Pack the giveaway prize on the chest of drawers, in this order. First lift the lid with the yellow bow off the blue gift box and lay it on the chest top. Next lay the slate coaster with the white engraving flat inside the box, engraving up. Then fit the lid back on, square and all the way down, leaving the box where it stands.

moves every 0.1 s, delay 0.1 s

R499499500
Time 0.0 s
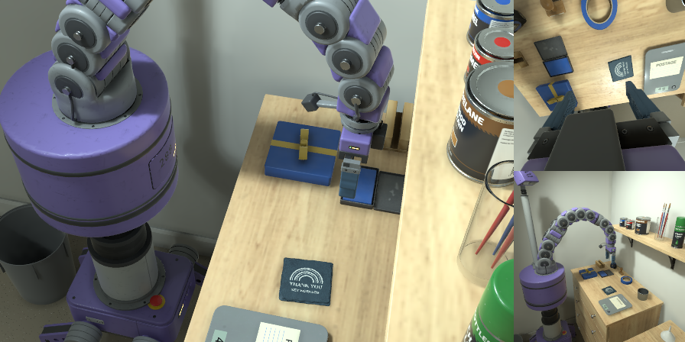C549 R543744457499600500476500403094e502641475

R498500505500503500500
R497504512500507500493
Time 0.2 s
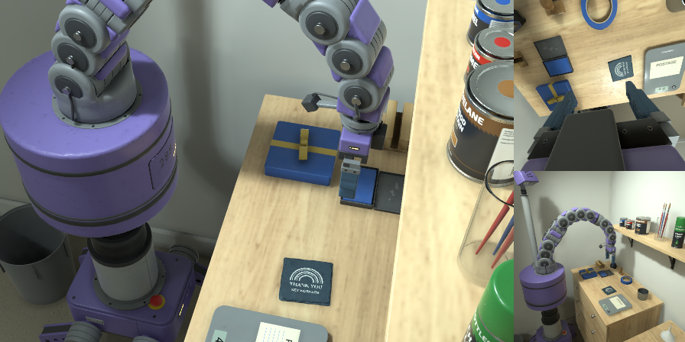C549 R543744457499600500476500403094e502641475

R495507519500512500500
R493510525500516500496
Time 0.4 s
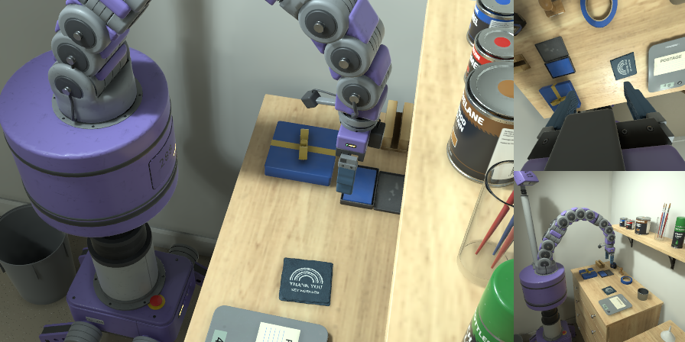C549 R543745461499600500468500405087e502641476

R493512528500517500500
R493512529500518499496
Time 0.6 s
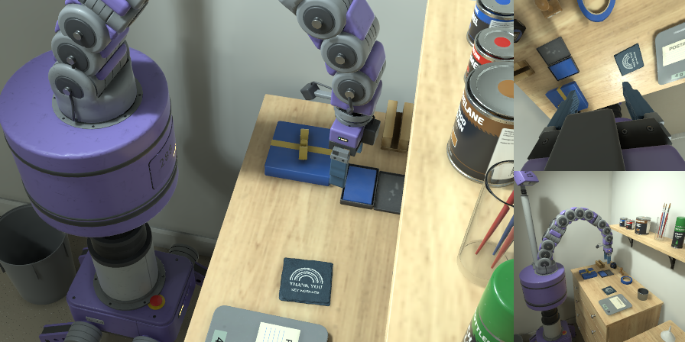C549 R541748466499600500456500410083e503641481

R493512529500518500500
R492512529501518500495
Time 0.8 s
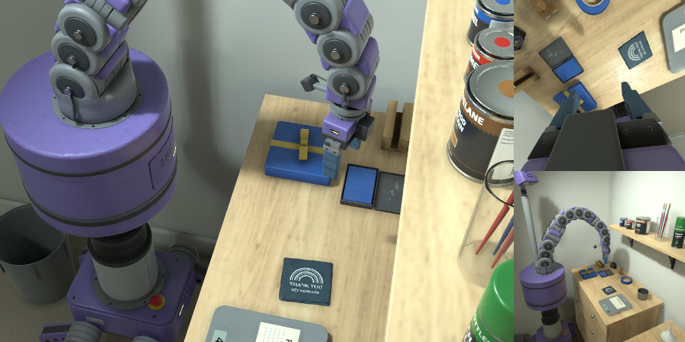C549 R540751473500600500444500417079e503642486

R493511528501518500500
R493511528500517500500
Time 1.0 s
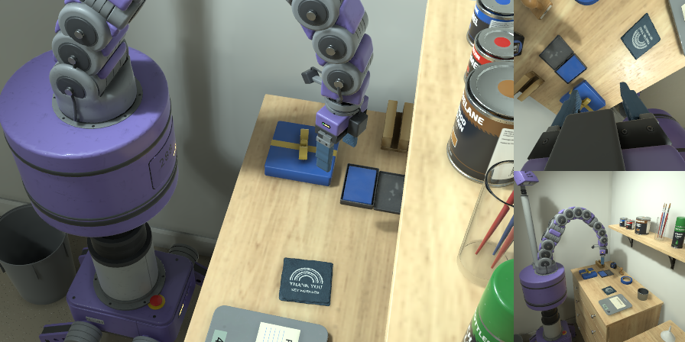C549 R538754479499600500433500426074e504643491

R494510524500515500500
R495507519501512499500
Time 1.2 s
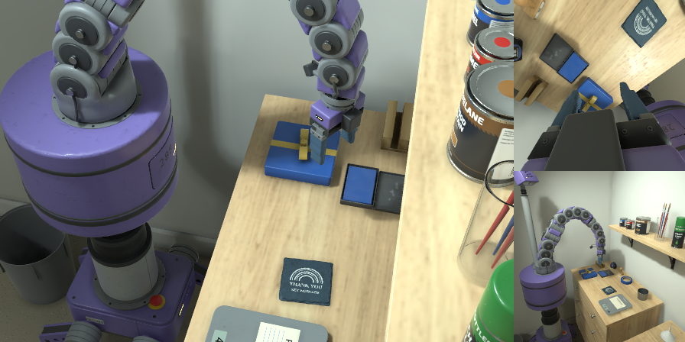C549 R537757485499600500424499435074e504645497

R497503511501507499500
R498500504500503500497
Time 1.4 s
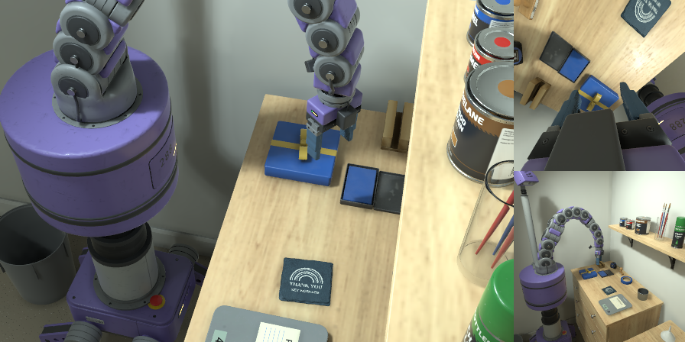C549 R536758489500600500419500441074e504646500

R499499500500500500497
hold
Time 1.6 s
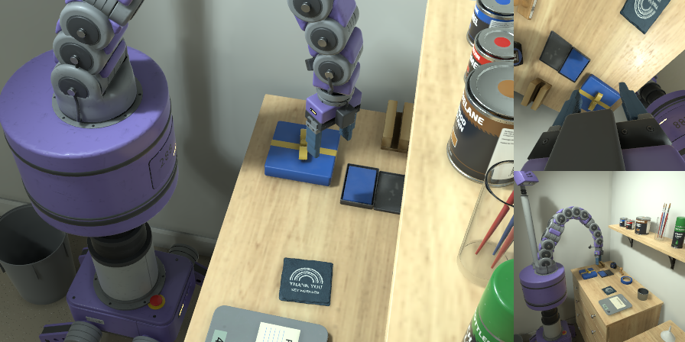C549 R536759489500600500418500442071e504646501

R498498499500500500500
hold
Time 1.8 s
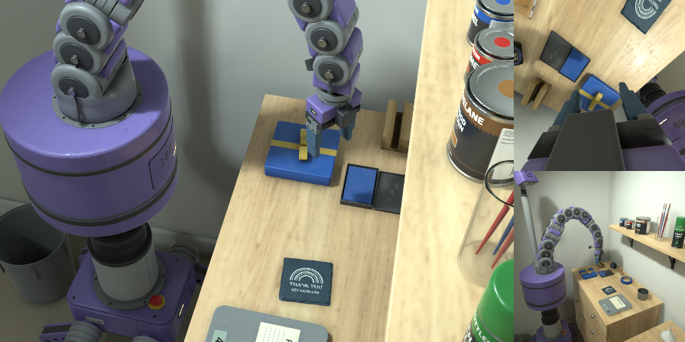C549 R536759489500600500419500442071e504646501

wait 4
R498498499
R498497499
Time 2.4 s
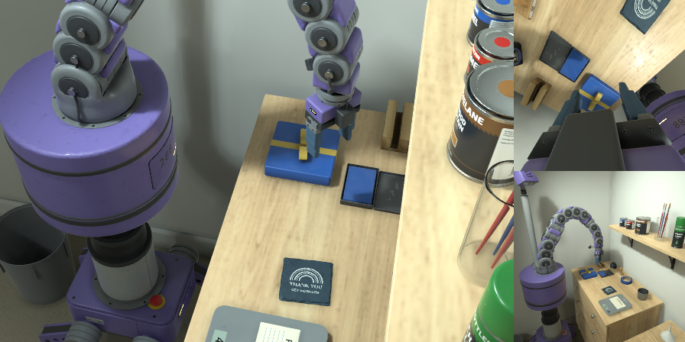C549 R536759489500600500418500442071e504646501

hold
hold
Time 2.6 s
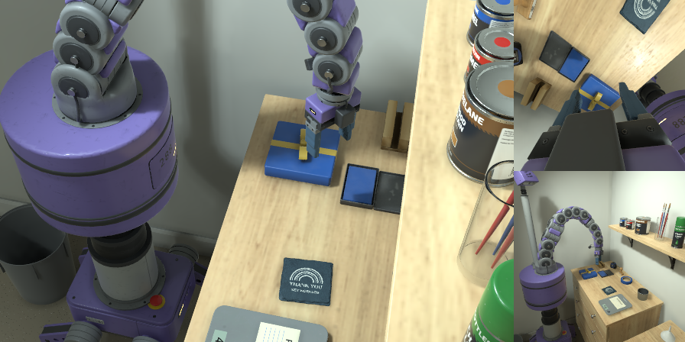C549 R536758489500600500418500442071e504646501

R499499499
R499497499
R499493499e501495499
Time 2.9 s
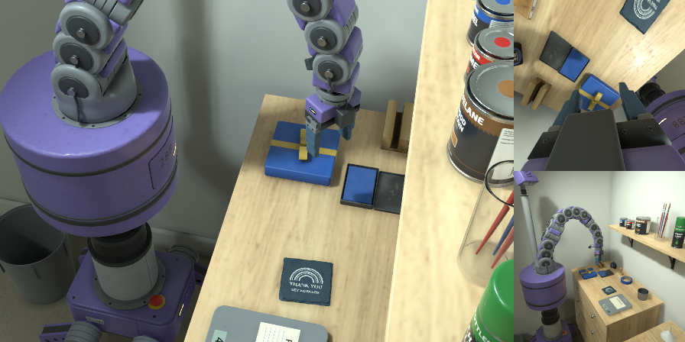C549 R536758489500600500418500442071e504646501

R499487499e502489499
R499481500e502483500
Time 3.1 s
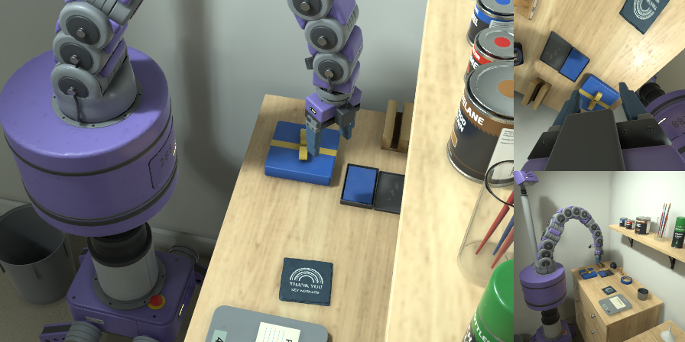C549 R536757489500600500418500442071e504644501

R498477500e501479500
R498473499e499476500
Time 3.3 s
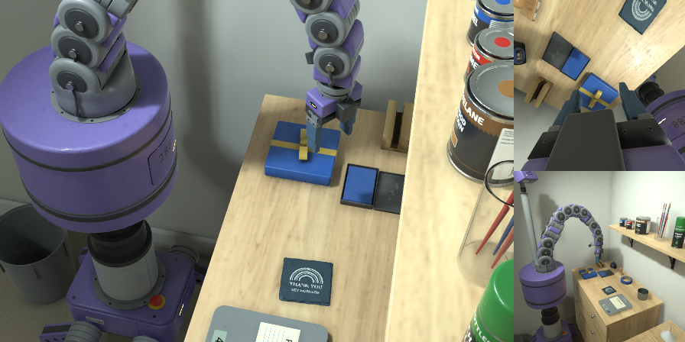C549 R536753489500600500418500442071e504641501

R499472499e499476500
R499475500e501479500
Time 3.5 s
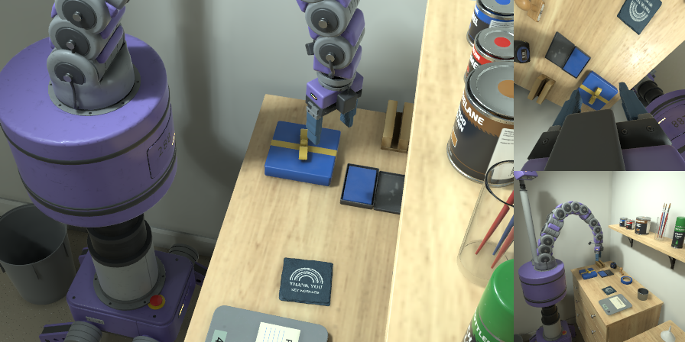C549 R536747489500600500418500442071e503635501

R499478500e502481500
R499479499e502481500
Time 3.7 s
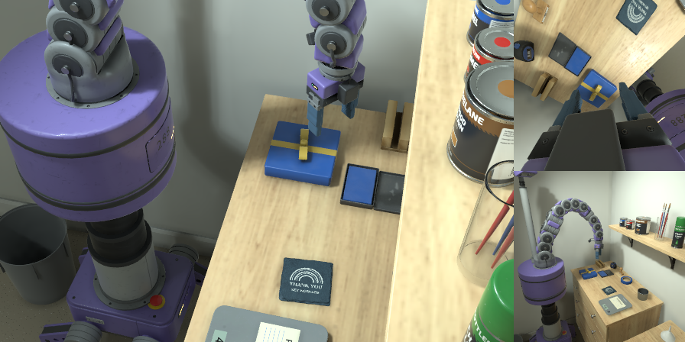C549 R536742489500600500418500442071e503630501

R499478499e502480499
R498478499e501480499
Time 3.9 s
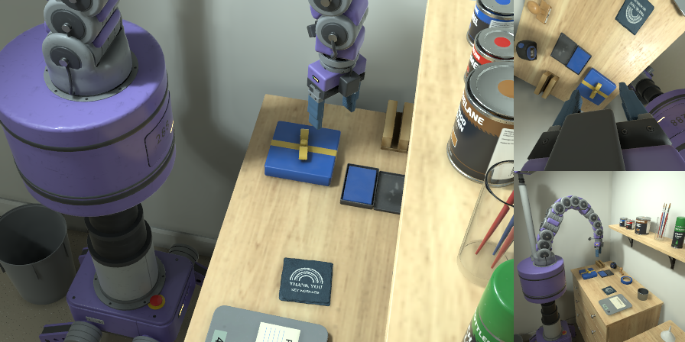C549 R536737489500600500418500442071e503625502

R498478499e501480500
R499478500e502481500
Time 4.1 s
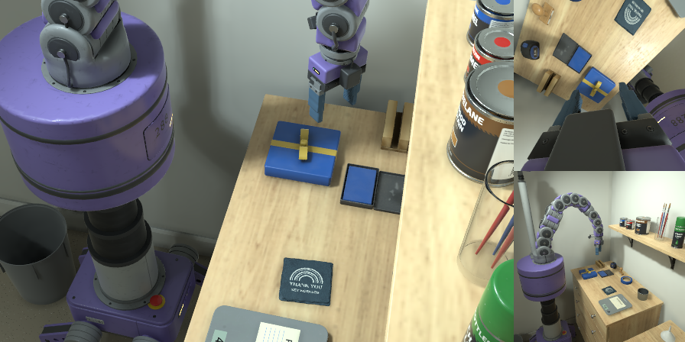C549 R536733489500600500418500442071e503621501

R499479500e502481499
R499479499e501481499
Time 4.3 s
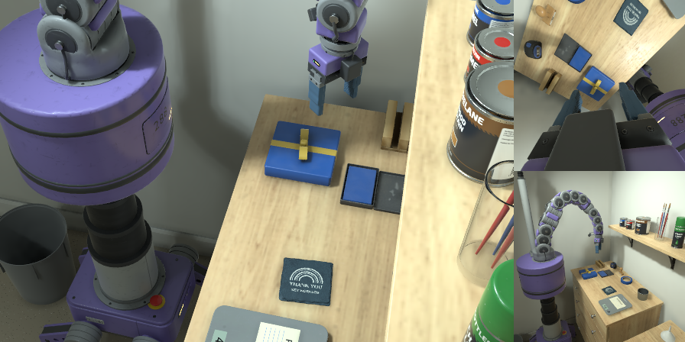C549 R536728489500600500418500442071e503616501

R499479499e502482500
R498479499e502482500
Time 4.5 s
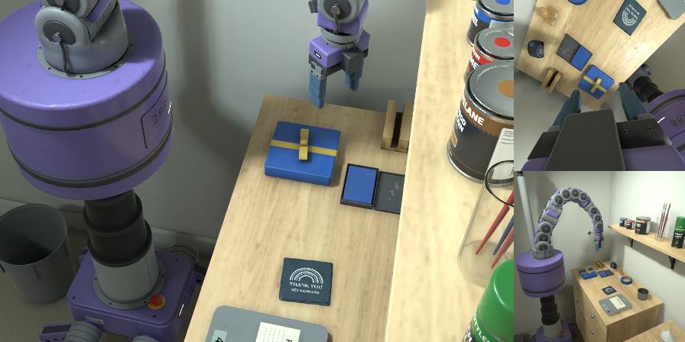C549 R536724489500600500418500442071e503612501

R498479499e502481499
R499480500e503482499
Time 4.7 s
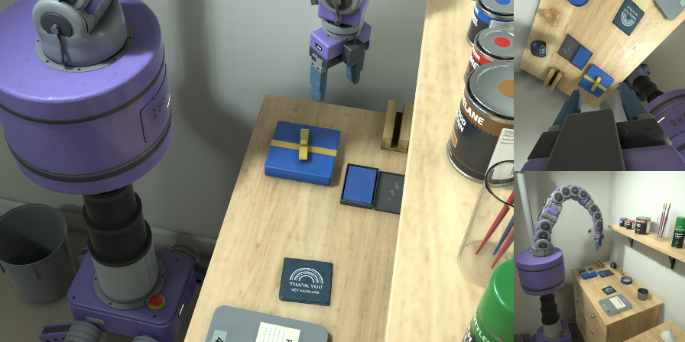C549 R536720489499600500418500442071e503607501

R499485500e504485499
R498491499e503491499
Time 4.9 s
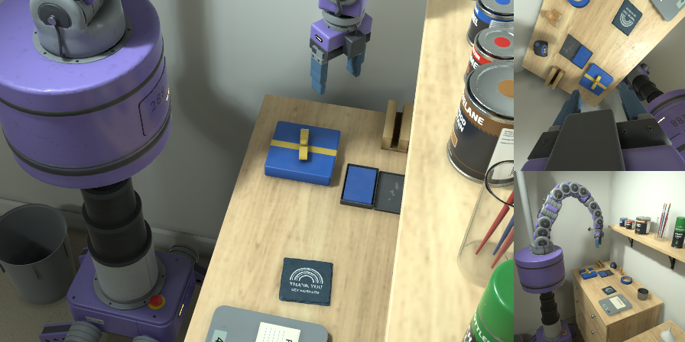C549 R536715489500600500418500442071e503603501

R498495499
hold
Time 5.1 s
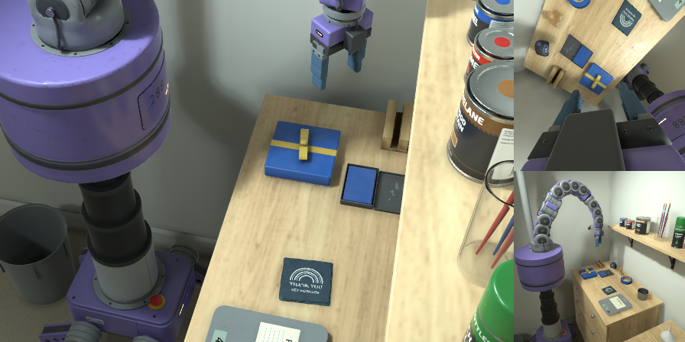C549 R536714489500600500418500442071e504601501

hold
hold
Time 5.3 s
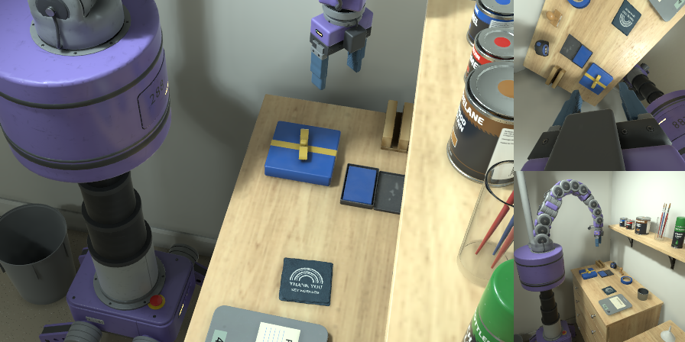C549 R536713489500600500418500442071e504601501

hold
R498509505500503500500
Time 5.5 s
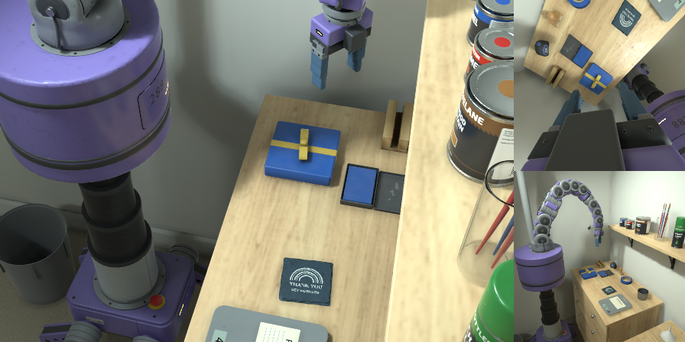C549 R536713489500600500418500442071e504601501

R496521511500507500496
R496531517500511500500
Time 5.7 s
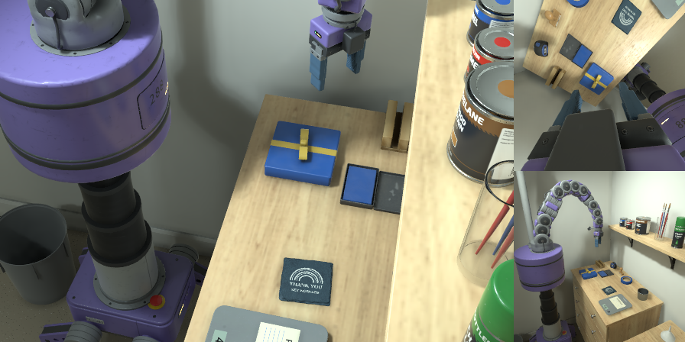C549 R535717491499600500417499445070e505602502

R495537520500514500496
R492541522501515500500
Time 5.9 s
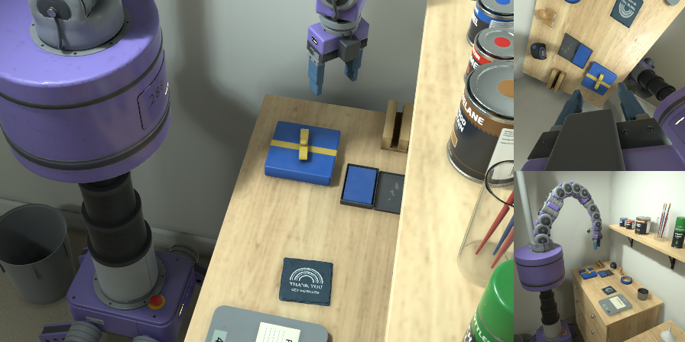C549 R535724495499600500412499453063e507607505

R493542522501514499497
R493541522500514499500
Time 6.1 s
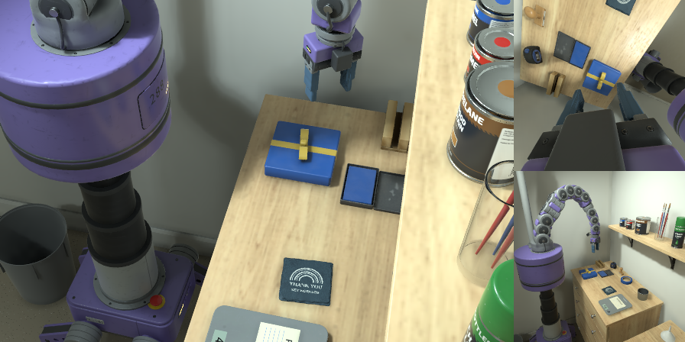C549 R534734499499600500407499463060e511614508

R494541522500515499496
R495541523500515499500
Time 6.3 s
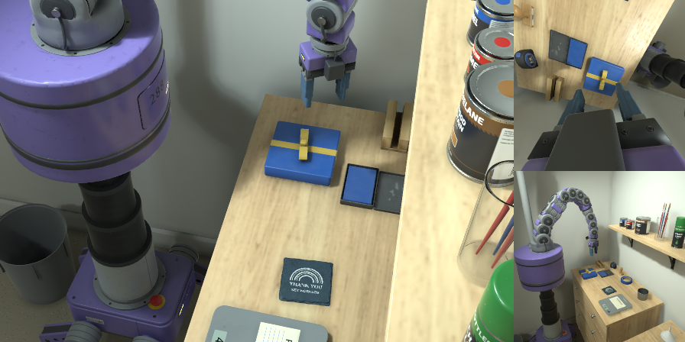C549 R532743504499600500404499473056e514621511

R494542522500514499497
R494541521500514499500
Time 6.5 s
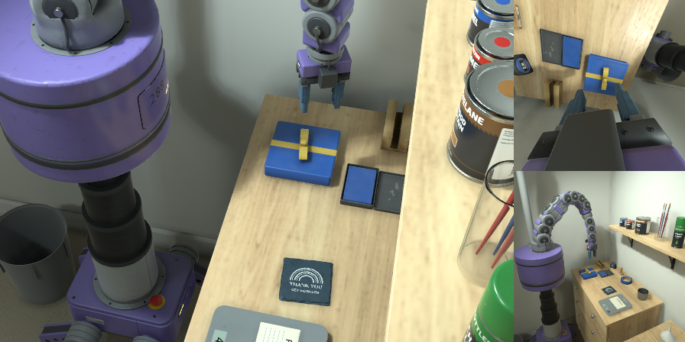C549 R532753510499600500401499484053e518629515

R493542521501514499500
R495543518501512499500
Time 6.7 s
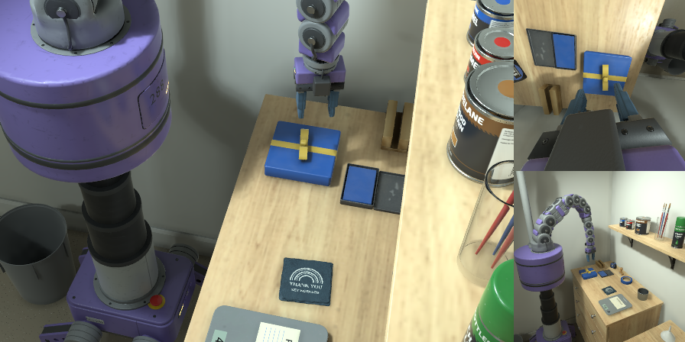C549 R530762514499600500400499495053e520638519

R496543514500510499497
R497538510500507499500
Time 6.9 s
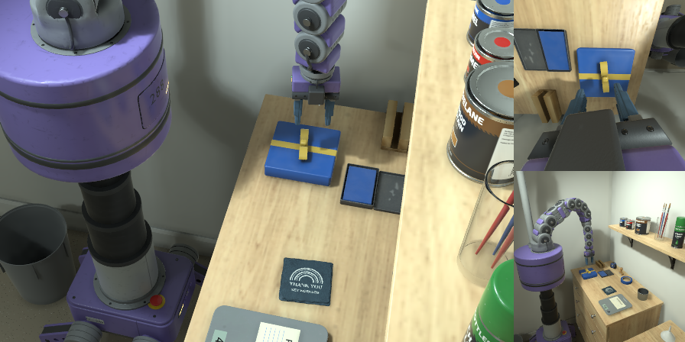C549 R530772518499600500400499503050e523647521

R497531505501504499500
R497519501501502499500
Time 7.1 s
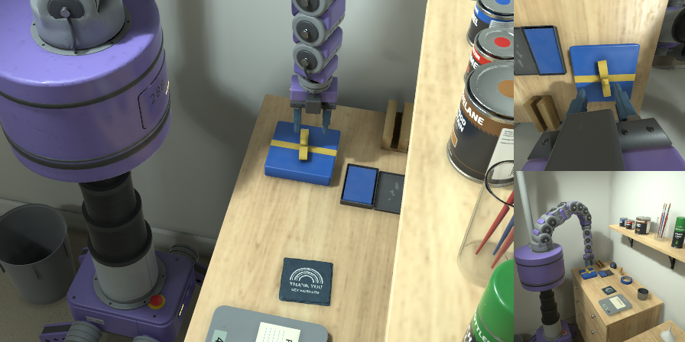C549 R529781520499600499400499508050e525656523

R498507500
hold
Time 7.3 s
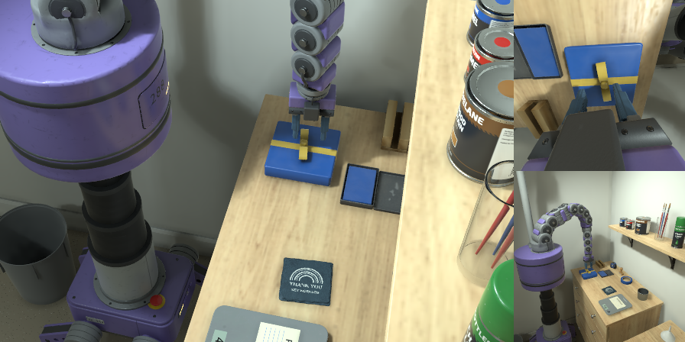C549 R529784520499600500400499509050e526661521

hold
hold
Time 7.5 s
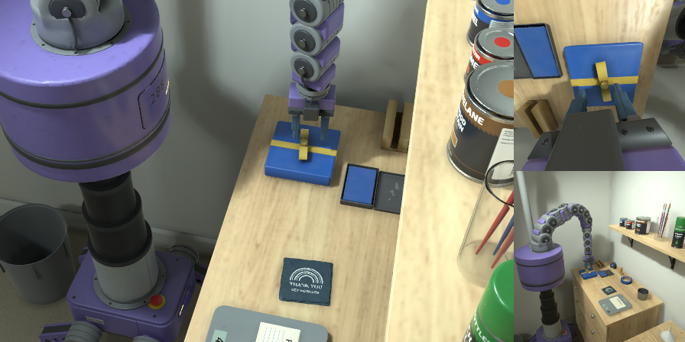C549 R529784521500600500400500509050e526661521

R494508498500500500492
R490517496500500500480
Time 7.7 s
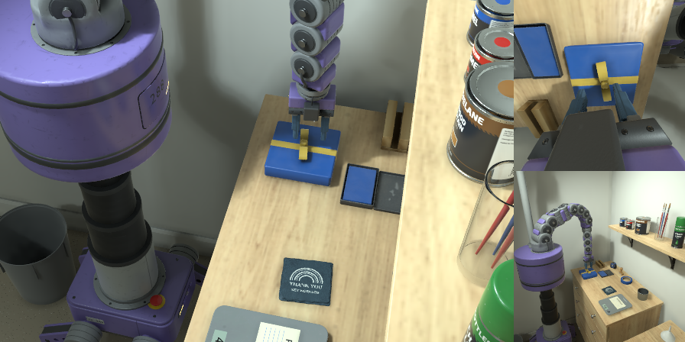C549 R529785521500600500400500509049e526661521

R491521496
R495518498
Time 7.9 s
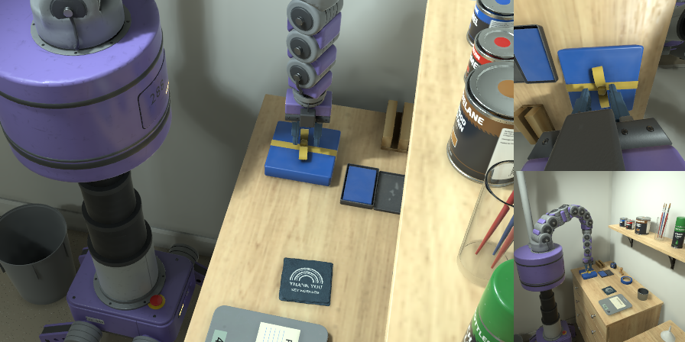C549 R527790520500600500400500509031e527665519

R497510500
R499502500500500499500
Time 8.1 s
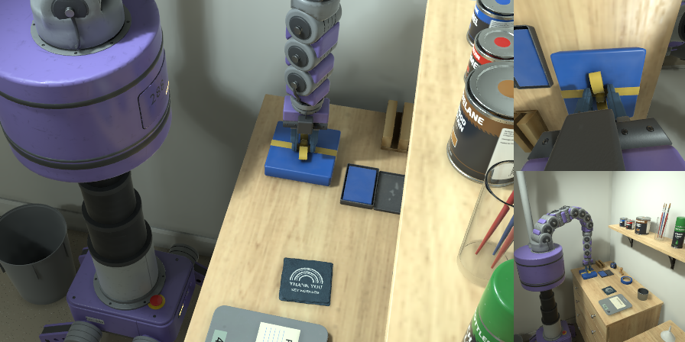C549 R526794520499600500400499509030e527670518

hold
R499498499500500499470
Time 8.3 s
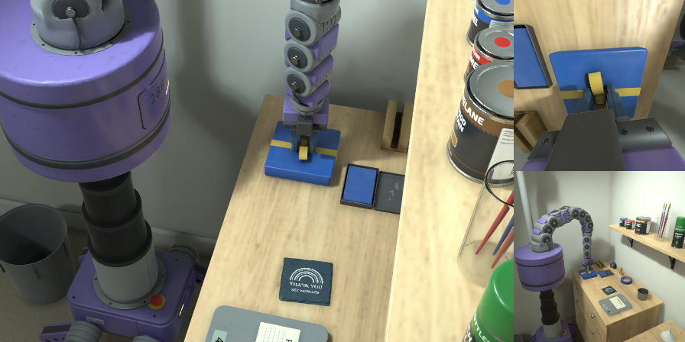C549 R526794520500600500400500509030e527671518

hold
R499498499500500500500
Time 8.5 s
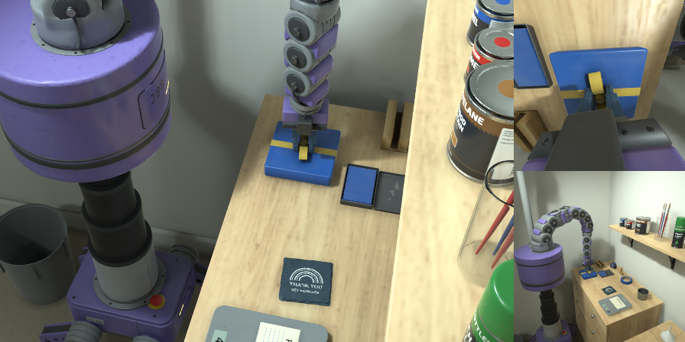C549 R526794520500600500400500509020e527671517

hold
R499499499
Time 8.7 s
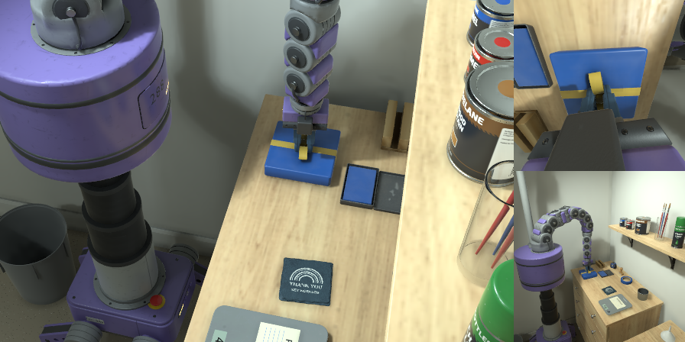C549 R526794520500600500400500509017e527671518

hold
hold
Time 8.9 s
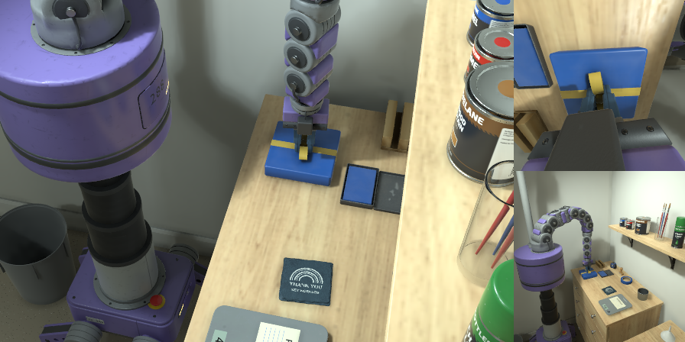C549 R526794520500600500400500509017e527671518

R498487499
R498476499
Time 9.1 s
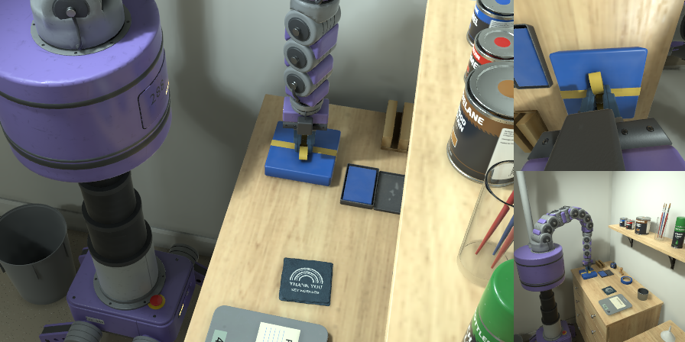C549 R526793520500600500400500509017e527671518

R498470495
R495470488
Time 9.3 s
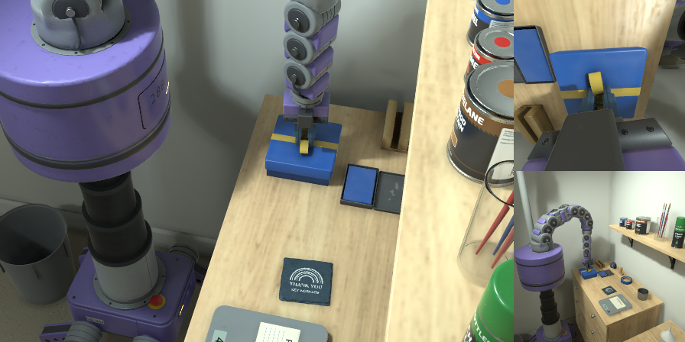C549 R526787520501600500400501509017e526665517

R492478472
R490487457
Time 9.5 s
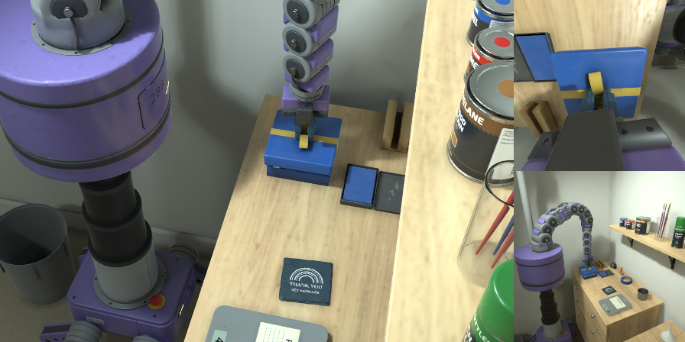C549 R526783518501600500400501509017e525659516

R489495450
R488498449
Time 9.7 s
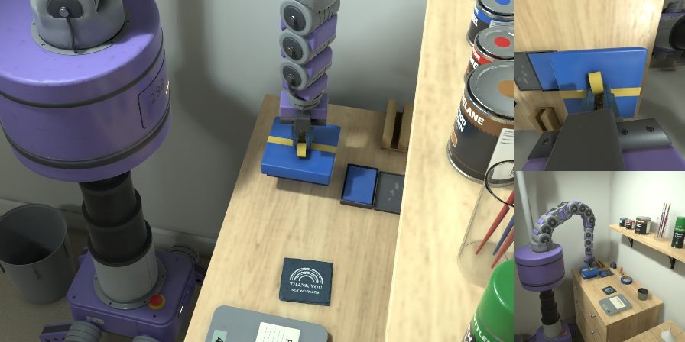C549 R524779506501600501400501509017e524656506

R487499449
R487501450
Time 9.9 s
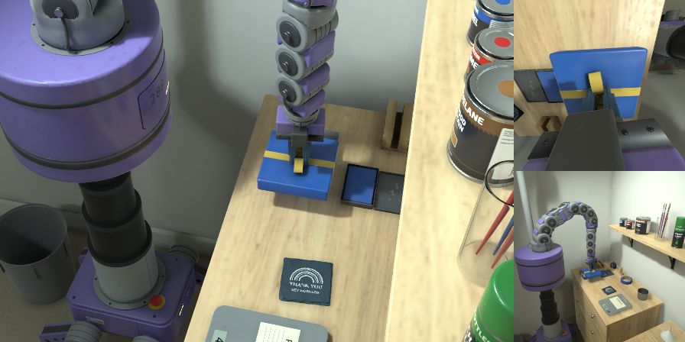C549 R522779495501600501400500509017e523656494

R489510455
R490521461
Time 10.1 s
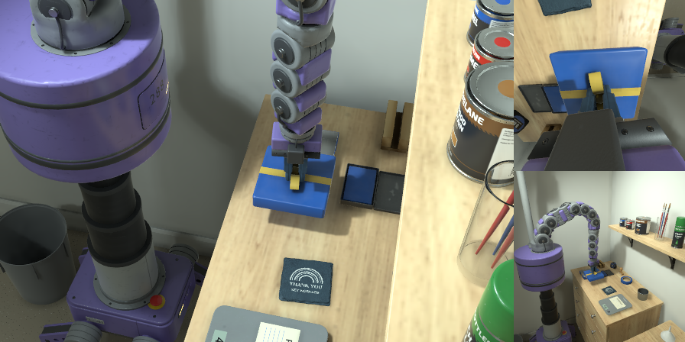C549 R519780485501600501400500509017e520657483

R493528474
R497529487
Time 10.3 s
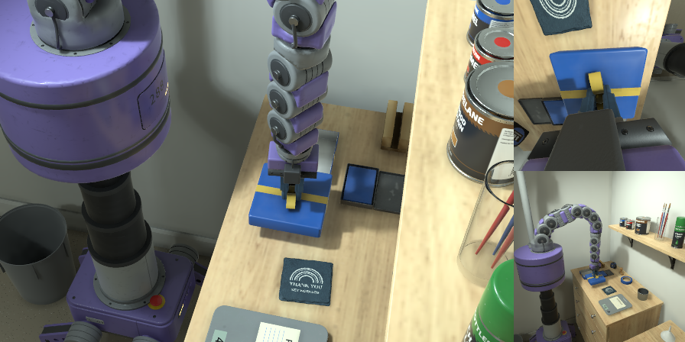C549 R518786477500600501400500509017e519661475

R498523496
R497514499
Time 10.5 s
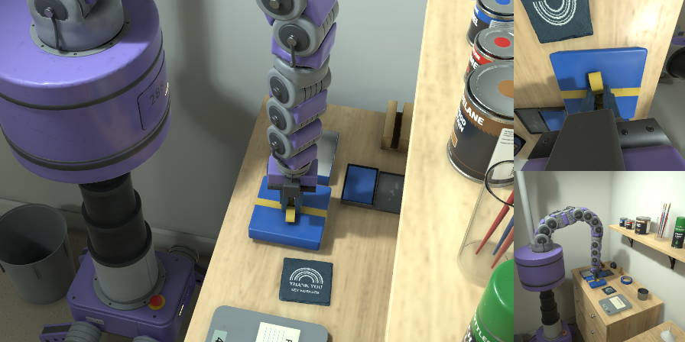C549 R517793475500600501400500509017e519668472

R499505500
R499500501
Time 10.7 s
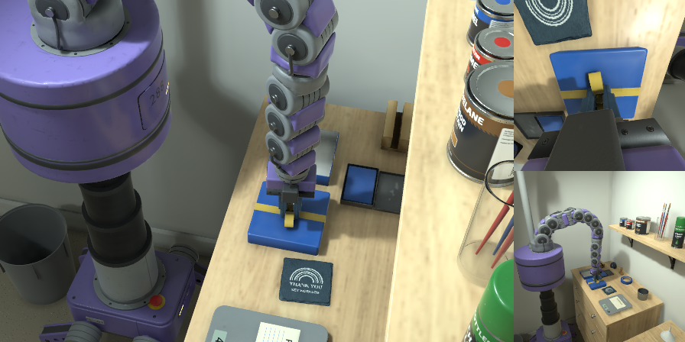C549 R517795475500600501400500509017e519672471

R499499501499500500500
hold
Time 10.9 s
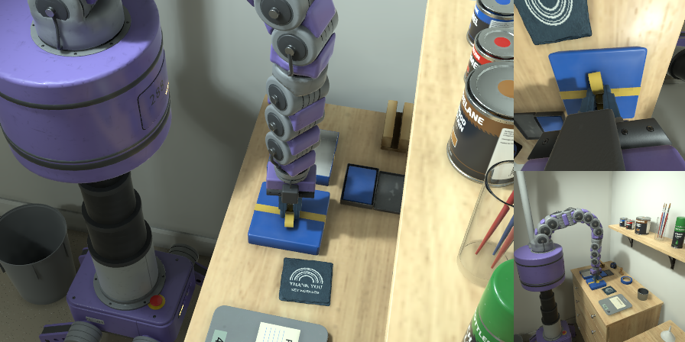C549 R517795475500600500400500509017e519672471

hold
hold
